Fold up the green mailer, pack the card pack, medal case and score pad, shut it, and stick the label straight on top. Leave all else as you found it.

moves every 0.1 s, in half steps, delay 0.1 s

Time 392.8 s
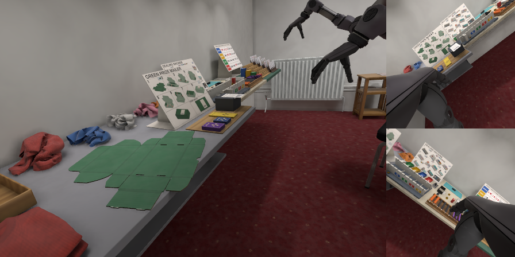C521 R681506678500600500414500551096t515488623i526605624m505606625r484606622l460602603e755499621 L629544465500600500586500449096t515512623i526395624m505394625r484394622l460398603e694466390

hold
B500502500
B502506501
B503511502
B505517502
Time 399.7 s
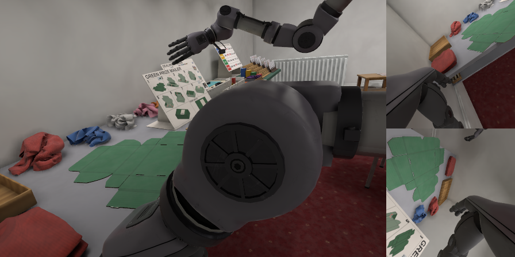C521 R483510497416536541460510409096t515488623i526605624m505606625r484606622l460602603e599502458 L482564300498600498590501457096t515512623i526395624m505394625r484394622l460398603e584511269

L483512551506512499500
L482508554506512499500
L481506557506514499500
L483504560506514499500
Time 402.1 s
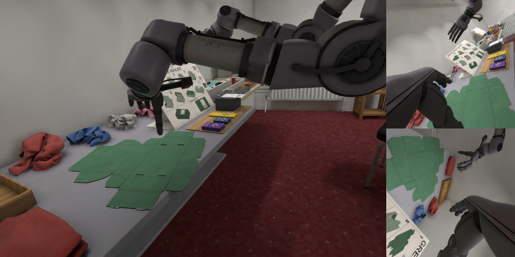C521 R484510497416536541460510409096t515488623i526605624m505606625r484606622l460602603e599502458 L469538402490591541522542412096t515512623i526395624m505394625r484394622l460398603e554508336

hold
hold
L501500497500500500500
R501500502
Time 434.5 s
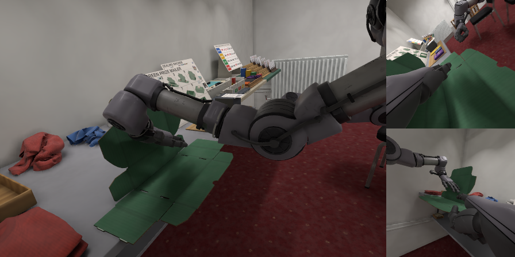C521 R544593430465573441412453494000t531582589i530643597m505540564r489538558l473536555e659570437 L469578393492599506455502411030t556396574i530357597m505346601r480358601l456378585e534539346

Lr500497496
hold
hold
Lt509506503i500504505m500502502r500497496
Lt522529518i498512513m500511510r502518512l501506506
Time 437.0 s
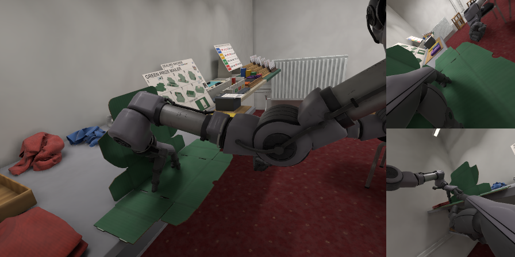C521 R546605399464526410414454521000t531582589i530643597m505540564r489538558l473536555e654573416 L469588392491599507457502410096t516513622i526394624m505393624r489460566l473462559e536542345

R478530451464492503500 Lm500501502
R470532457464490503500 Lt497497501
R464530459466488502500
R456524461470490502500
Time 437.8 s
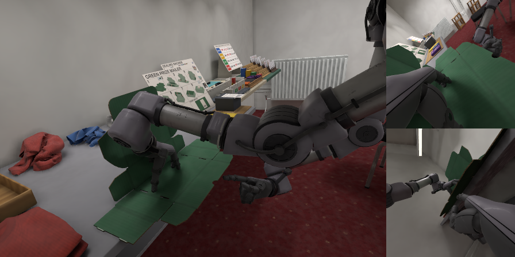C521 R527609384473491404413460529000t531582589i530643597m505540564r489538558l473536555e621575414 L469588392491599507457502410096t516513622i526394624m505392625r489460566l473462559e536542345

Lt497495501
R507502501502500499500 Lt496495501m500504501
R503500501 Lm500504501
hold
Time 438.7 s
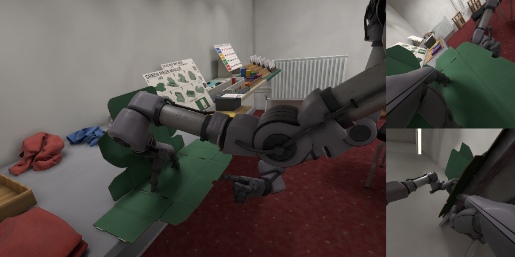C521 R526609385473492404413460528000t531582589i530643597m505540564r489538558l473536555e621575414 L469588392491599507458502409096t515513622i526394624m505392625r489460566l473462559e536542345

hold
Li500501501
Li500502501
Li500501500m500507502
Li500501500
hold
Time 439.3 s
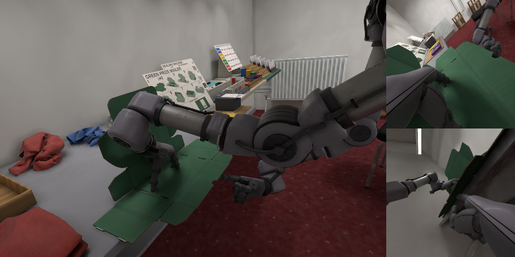C521 R526609385473492404413460528000t531582589i530643597m505540564r489538558l473536555e621575414 L469588392491599507457502410096t515513622i526395624m505392625r489460566l473462559e536542345

Li500502500
Lm500508502
Li500503501
Li500504501
Li499505502
Li499506502m500508502
R503502503 L507522501i499507502m500508502 B500500501
R504502509500502500500 L509522509497504499500i499508502 B499500505
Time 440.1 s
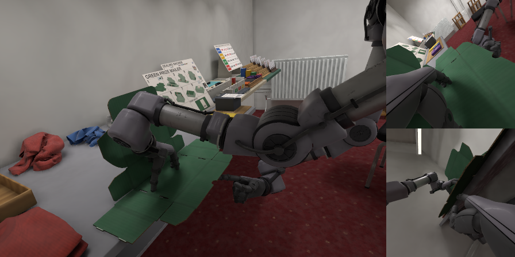C521 R526609385473492404413460528000t531582589i530643597m505540564r489538558l473536555e621575414 L469588392491599507457503410096t515513622i526398625m505393625r489460566l473462559e536542345

R507500515500504500500 L509524520497506499500i499509502m500508502 B499500509
R508500518500506500500 L510524528497506499500i499510503 B499500514
R508502523500506500500 L513524534497506499500t499495501 B499500517
R508500527500508500500 L513524538497508499500i499508501 B498500519
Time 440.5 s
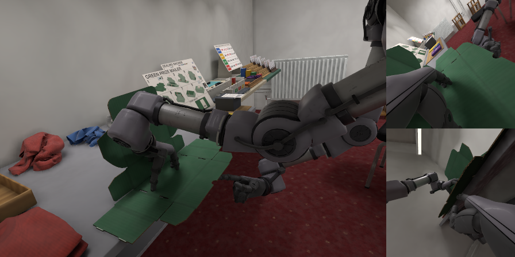C521 R526609385473492404413460528000t531582589i530643597m505540564r489538558l473536555e621575415 L469588393491599508457503410096t513513622i525400626m505395626r489460566l473462559e536538345

R509500529500508500500 L514524540497510499500t500495501i499506501m500506501 B498501520
R510502526500508500500 L514524540497508499500t500494501i500504500 B499501521
R509500525500508500500 L514524535496508500500i500502500 B499500520
R507500521500506500500 L511524530498506501500t501494502i500500499m500505501 B499500517
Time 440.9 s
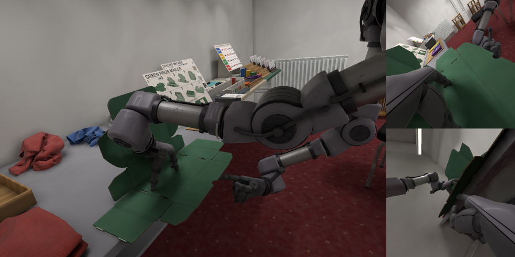C521 R526609385473492404413460528000t531582589i530643597m505540564r489538558l473536555e622575417 L469588393492599507457503410096t513513622i525402627m505395626r489460566l473462559e535530345

R507502516500504500500 L512524521498504501500i500499499 B499500513
R506502508499504498500 L509524511497504499500i500498499 B499500509
R503500503 Lt502495501i500497499
Li500496499m500505501
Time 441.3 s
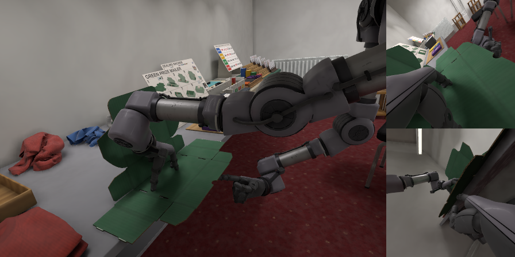C521 R526609385473492404412460528000t531582589i530643597m505540564r489538558l473536555e622575418 L469588393491599507457503410096t514512623i525401626m505394626r489460566l473462559e534525344

Li500495499m500505501
Lt502496501i501495498
L508524494i500496498
Lt503497501i501495498
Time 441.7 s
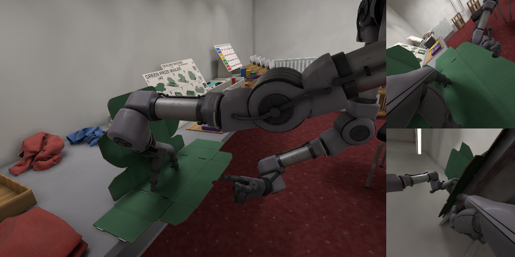C521 R526609385473492404412460528000t531582589i530643597m505540564r489538558l473536555e622575418 L468588392491599507457502410096t514511623i526398626m505393625r489460566l473462559e534525345

hold
Li501493498
hold
Li501493497
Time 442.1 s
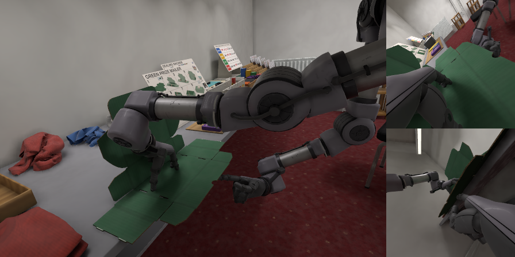C521 R526609385473492404413460528000t531582589i530643597m505540564r489538558l473536555e622575418 L468588392491599507456502410096t515511623i526393624m505393625r489460566l473462559e534524345

Li500498499
L504502498500500500500i500502501
hold
Lt502498500
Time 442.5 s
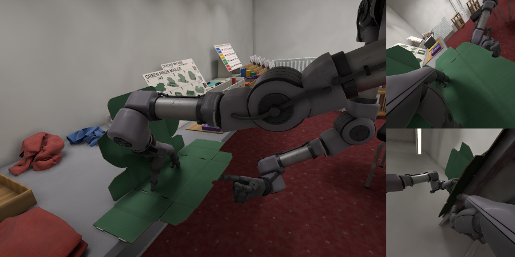C521 R526609384473492404412460528000t531582589i530643597m505540564r489538558l473536555e622576418 L469587392491599507456502410096t516510623i526392623m505397626r489460566l473462559e534525345

Li500502501m500501500
Lm500499500
L502504499t501498501
Lm500499500
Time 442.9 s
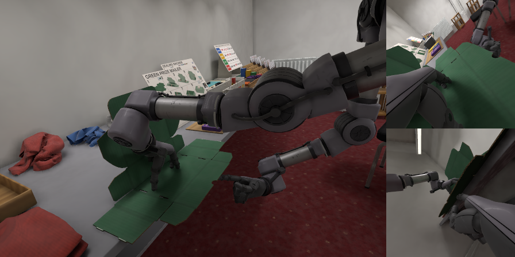C521 R526609384473492404412460528000t531582589i530643597m505540564r489538558l473536555e622575418 L468587392491599507456502410096t516509623i526394624m505397626r489460566l473462559e534524345

Lm500498500
hold
R502494499 Lt500499500m500497499
R502486499
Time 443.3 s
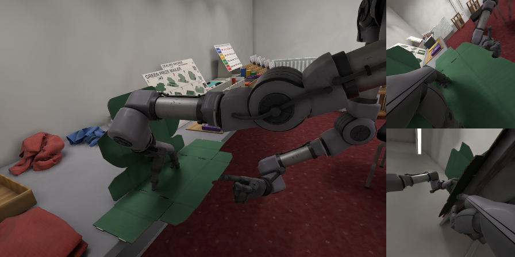C521 R526609384473492404412460528000t531582589i530643597m505540564r489538558l473536555e623575418 L468587392491599507456502410096t516509624i526394624m505395626r489460566l473462559e534524345

R505476498498500496500
R508466499496498491500 Lt500499500
R510460498493496484500
R511450500488494479500
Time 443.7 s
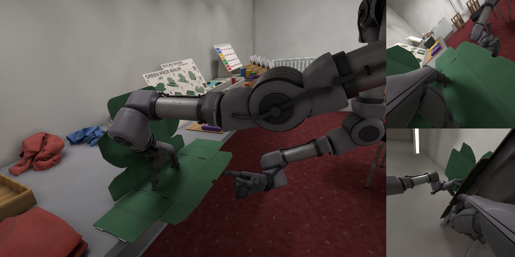C521 R528601384474491404409470527000t531582589i530643597m505540564r489538558l473536555e630576415 L468587392490599506456502410096t516509623i526394624m505393625r489460566l473462559e534524345

R507444501487494475500
R502444504487494475500
R495442509487494475500i500501499 Lt499498500m500500501
R489442509487496475500i500502498
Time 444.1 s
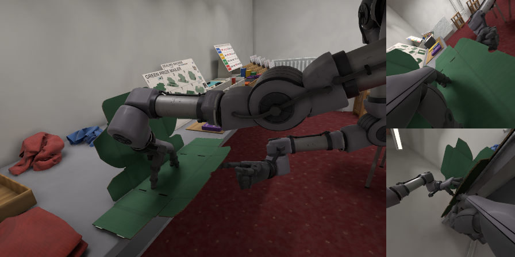C521 R529591385476487404404489525000t531582589i530641599m505540564r489538558l473536555e639575411 L468586393490599506457501410096t516509623i526394624m505393625r489460566l473462559e534524345

R483444510489498474500
R481446511488498473500i501505495
R473448514488498473500i501507492
R469452514488498473500i501508489 Lm500500499
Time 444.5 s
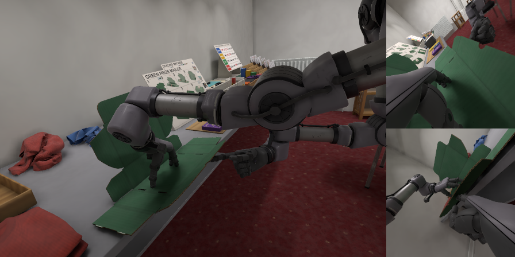C521 R524579388473482405404516524000t531582589i530643597m505540564r489538558l473536555e640575407 L468586393490599506457501410096t514509623i526393624m505393626r489460566l473462559e534524345

R465458516490498472500i501508489
R466464517492498473500i501505493 Li500502501
R470472520500492476500i501505493 Lt502499501m500501500
R469480525507482477500i500503494 Lt504499501i500503501
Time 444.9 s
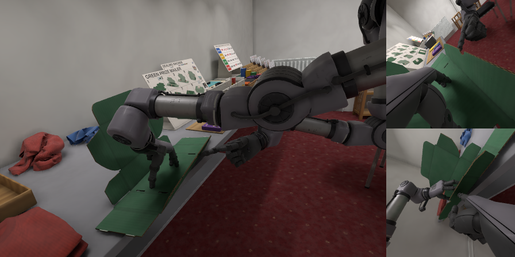C521 R518573392473484405409537520000t531582589i531650589m505540564r489538558l473536555e634575405 L468587393490599507457502410096t513510623i526394624m505393625r489460566l473462559e534524345

R472486526511478480500i500502496
R478490519512482484500i500501498 Lm500501501
R483492512513484485500i500501499 Lt503498501
R485494511513486485500i500501499 Lt502498500
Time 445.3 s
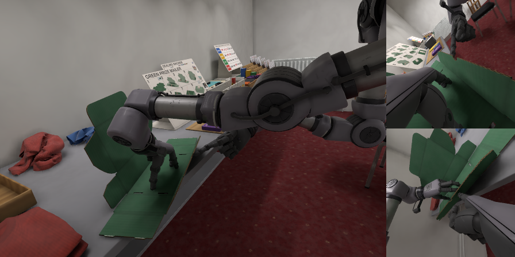C521 R515571396482495402414549513000t531582589i531650588m505540564r489538558l473536555e624576413 L468587393491599507457502410096t515510623i526397625m505394625r489460566l473462559e534524345

R482494513514484483500i500500501 Lt502497500i500498499
R476494515518480477500i500496505 Lt502497501i500497499
R475500513517482479500i499494508
R479508512512488488500i499489513 Li500495498
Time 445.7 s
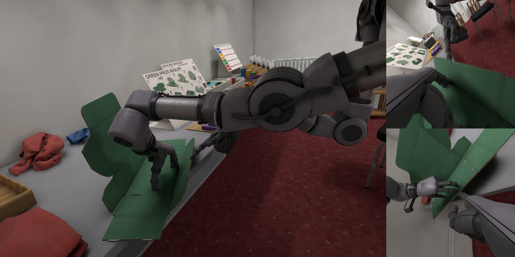C521 R511570399492506401421560510000t531582589i531646592m505540564r489538558l473536555e611574418 L468587393490599507457502410096t517509623i526397625m505394626r489460566l473462559e534524345

R485518507i498487514 Lm500499500
R487522506i498488512 Li500496499
R491516504i499494506 Lt500499500
R496508502501498502500i501505496
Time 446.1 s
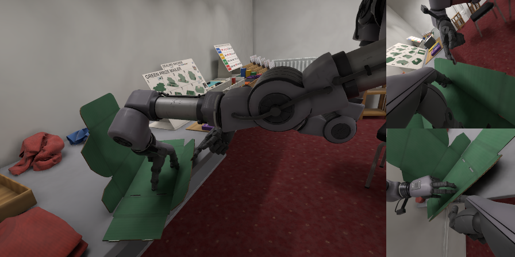C521 R508574400494508401422561510000t531582589i529632607m505540564r489538558l473536555e608573420 L468587392490599507457502410096t517508624i526395624m505393626r489460566l473462559e534524345

Ri502514486 Li500497499
Ri502513485 Li500497499
Ri501510488
hold
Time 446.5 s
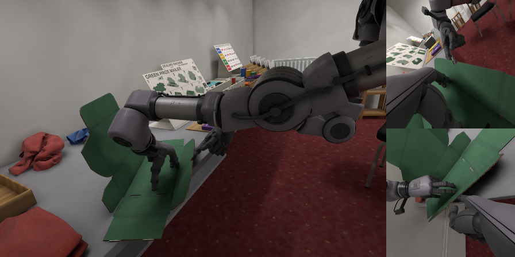C521 R508574400495508400422561509000t531582589i530644596m505540564r489538558l473536555e608573420 L468587392490599507457502410096t516508623i526393624m505393626r489460566l473462559e534524345

Ri501505493
Ri501505493 Lt499500500
Ri501504493 Li500499500
Ri501504492
hold
Ri501504492 Li500501500
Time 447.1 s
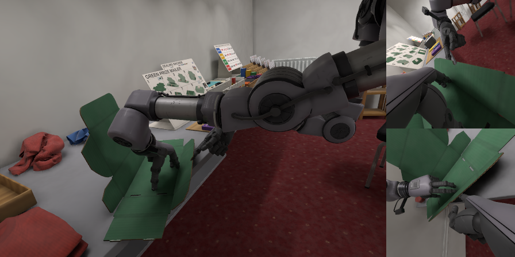C521 R508574400495508400422562509000t531582589i531648591m505540564r489538558l473536555e608573420 L468587393491599507457502410096t516508623i526393624m505393626r489460566l473462559e534524345

hold
hold
Li500501501
Li500502501
hold
